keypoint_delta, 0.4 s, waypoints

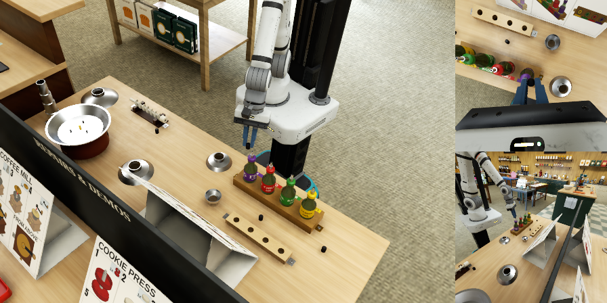R 88 876 895, -8 96 -26, -96 -1 27, 14. Camera 1086, 1 72 70, 100 -2 0

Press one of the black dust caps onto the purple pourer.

R514504496491499504517500495
